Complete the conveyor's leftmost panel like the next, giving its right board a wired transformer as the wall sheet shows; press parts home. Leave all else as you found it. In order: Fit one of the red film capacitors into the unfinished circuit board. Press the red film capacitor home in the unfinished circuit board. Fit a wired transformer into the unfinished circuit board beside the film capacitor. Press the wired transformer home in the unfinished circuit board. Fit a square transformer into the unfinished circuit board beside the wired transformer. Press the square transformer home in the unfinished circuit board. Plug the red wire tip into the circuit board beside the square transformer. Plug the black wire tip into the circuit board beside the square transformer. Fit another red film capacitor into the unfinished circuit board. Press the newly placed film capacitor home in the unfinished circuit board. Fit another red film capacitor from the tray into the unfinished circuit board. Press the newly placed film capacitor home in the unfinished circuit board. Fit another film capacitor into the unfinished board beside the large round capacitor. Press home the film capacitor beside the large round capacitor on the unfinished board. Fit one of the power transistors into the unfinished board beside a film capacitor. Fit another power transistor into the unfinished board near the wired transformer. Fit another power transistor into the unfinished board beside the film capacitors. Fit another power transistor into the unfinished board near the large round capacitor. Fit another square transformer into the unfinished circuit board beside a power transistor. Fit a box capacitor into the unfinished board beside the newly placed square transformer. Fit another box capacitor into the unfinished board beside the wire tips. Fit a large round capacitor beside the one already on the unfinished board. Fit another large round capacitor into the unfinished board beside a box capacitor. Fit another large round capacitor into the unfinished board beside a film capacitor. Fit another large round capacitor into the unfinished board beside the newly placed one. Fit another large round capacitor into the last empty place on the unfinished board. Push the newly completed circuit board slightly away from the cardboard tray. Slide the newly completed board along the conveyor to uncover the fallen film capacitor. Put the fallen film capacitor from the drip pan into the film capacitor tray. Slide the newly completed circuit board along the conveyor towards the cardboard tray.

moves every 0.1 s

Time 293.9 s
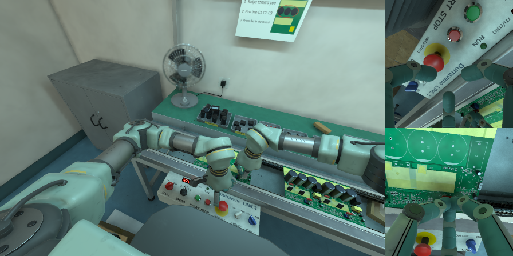C543 R561647332500600500569500428000t500496646i504504647m495504646e614565282 L530640308513599492429515569036t500526633i522487633m477487633e464590331 E522542

hold
R500503497m541475448
R500502497
R501497497
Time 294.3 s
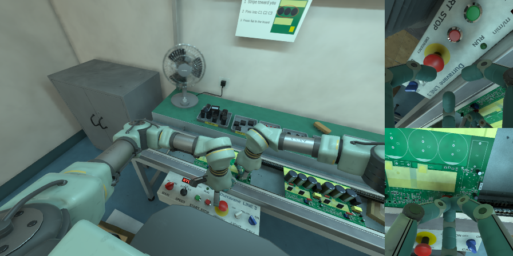C543 R560647332500600500569500428000t500496646i504505647m495504646e614565282 L530640308513599493429515569036t500526633i522487633m477487633e464590331 E522542

R501492498
R502492499t500535469i459475449m540477452
Rt500530475i463477459m536479461
Rt500524480i468480468m530483470
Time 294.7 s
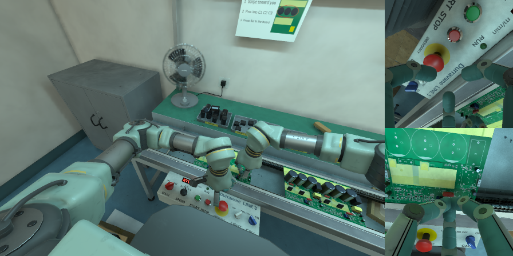C543 R560644332500600500570500428000t500497646i504505647m495504646e614563282 L530640308513599493429515569036t500526633i522487633m477487633e464590331 E522542

R501501498t500519486i474484477m524486479
Rt500513491i481489485m517491487
R501498498t500506495i489494492m509495493 L502497499
R502484499t500500499i497499498m501500499 L502480499
R502469498t500500499i497499498 L500461500500501500500t500504500i504498500m496498500
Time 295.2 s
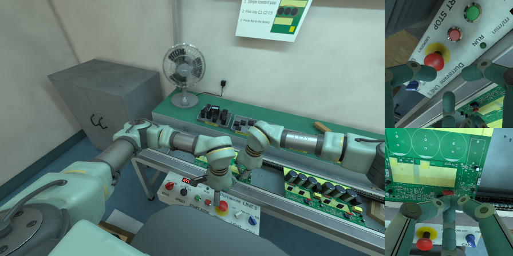C543 R560643332500600500569500428000t500494645i505505647m493504646e615562282 L530638308513599492429515569036t500526633i522487633m477487633e464588332 E522542

R505459495t500492500i504503500m495503500 L492454503501508500500t500508504i511493508m489494508
R508459490500501500500t500478501i518511501m483510501 L482460508503517501500t500516512i518489514m484491513
R514464481500503500500t500469501i526516501m475515501 L473471512504525501500t500520513i518490512m482490512
R520469474500505500500i524514500 L468479515504530502500i512493507m488493507
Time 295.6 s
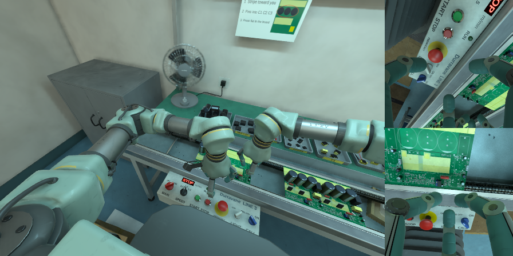C543 R561629330500600500569500428020t500481646i513510647m485509646e619551279 L525624310512599494438512578063t500537640i535479643m465480642e460575336 E522542

R523473470500506500500i515508499m487508500 L465483517504532502500
R525475469499507500500t500497500i506502500m495503500 L465484517505533502500
R525476469499507500500i502500500m499500500 L465484517505533502500
R525475469499507500500i500499500 L465484517504533502500t500501500
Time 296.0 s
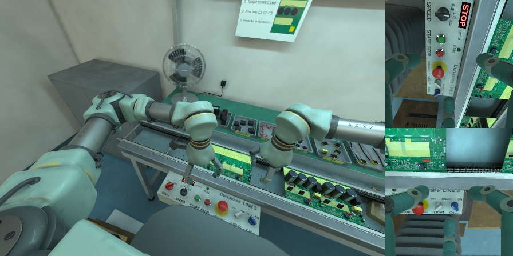C543 R569618319500600500563500422060t500462647i532520647m468519647e630545268 L512617317508600496475506597084t500549647i543475647m457475647e447564336 E522542

R524475469500506500500t500501500 L465483517504532503500t500501500
R524475469500506500500t500501500i499499500m501499500 L465483517503532503500
R525475469500506500500i499499500 L465483517503533503500
R525475470499506500500t500501500 L466484517502532503500
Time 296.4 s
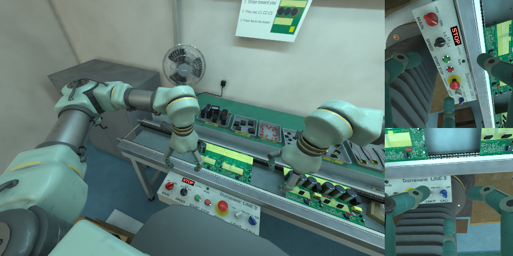C543 R579607307500600500556500417058t500463647i531519647m468519647e639539256 L496610325503600499521501598084t500550647i543475647m456475647e434553333 E522542

R521480475499505500500t500501500i499498500 L472487514502527503500
R516485481t500501500 L480490510502520502500
R510492490500502500500 L489495505501512502500
hold
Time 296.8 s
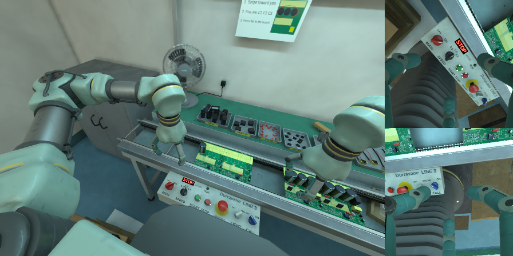C543 R584601300500600500552500414056t500464647i531518647m469518647e643536247 L487605329501600500546499589084t500550647i543475647m456475647e425548330 E522542

hold
hold
hold
R502501499
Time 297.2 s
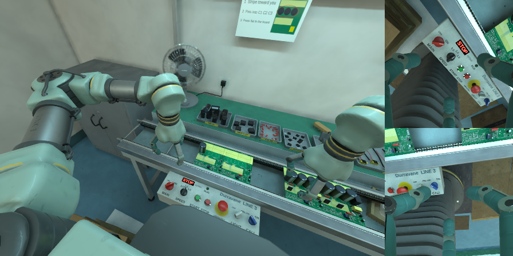C543 R585601299500600500551500414055t500464647i530518647m469518647e643536247 L486605329500600500549500587084t500550647i543475647m456475647e425548330 E522542

hold
L503500499
L504500499
hold
hold
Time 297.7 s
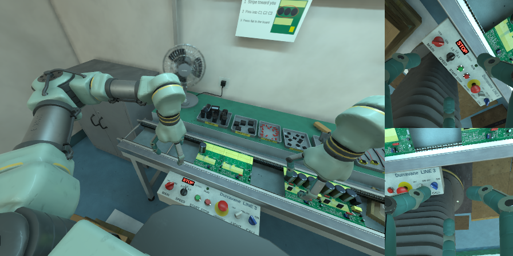C543 R585601299500600500551500414055t500464647i530518647m469518647e643536247 L486605329500600501549500587084t500550647i543475647m456475647e425547330 E522542

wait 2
Lt500505501i504498501m496497501
Lt500515503i513493502m487492502
Lt500523502i522488501m478487501
Lt500526499i523487499m477487499
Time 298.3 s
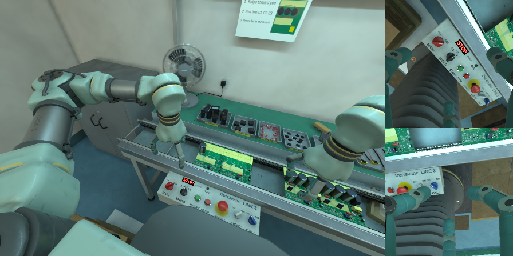C543 R585601299500600500551500414055t500464647i530518647m469518647e643536247 L486605329500600501549500587120t500568649i559466649m441466649e425547330 E522542

Li516490498m484491498
Lt500510498i508495498
hold
hold
